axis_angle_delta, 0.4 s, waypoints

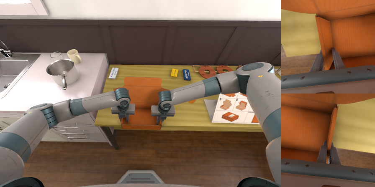R 486 -124 826, 0 1 -100, -1 -100 -1, 9. L 493 107 839, 1 6 -100, -1 -100 -6, 29. Base. Head 0 52. Camera 130 0 1586, 61 0 -79, 0 -100 0

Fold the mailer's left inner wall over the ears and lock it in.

right position: -0.2 0.0 -0.5; rotation: 0.34 0.52 0.79 0.5; gripper: 0.7
left position: 0.1 0.8 0.3; rotation: 1.00 0.00 0.05 8.9; gripper: 1.3
base: 0.0 0.0 0.0
